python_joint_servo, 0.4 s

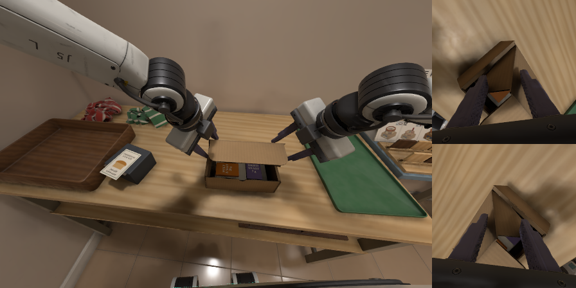R joints 113 67 -105 133 -98 71 -43, 434 -219 161, 42 14 -90, -83 -33 -44, 54. L joints 140 10 -134 114 -73 32 -37, 461 1 161, 37 -24 -90, 73 -52 44, 55. Torso joints 319. Base. Head -3 46. Camera 150 -4 489, 69 -4 -72, -5 -100 0
right.servo_j([1.976, 1.165, -1.825, 2.314, -1.712, 1.244, -0.759])
right.gripper.move(0.054)
left.servo_j([2.441, 0.174, -2.337, 1.988, -1.281, 0.565, -0.638])
left.gripper.move(0.055)
torso.move(0.319)
base.move(0.000, 0.000, 0.000)
head.move(-0.051, 0.804)

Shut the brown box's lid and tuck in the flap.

right.servo_j([1.952, 1.176, -1.848, 2.365, -1.787, 1.228, -0.710])
left.servo_j([2.429, 0.164, -2.344, 2.039, -1.421, 0.543, -0.494])
left.gripper.move(0.054)
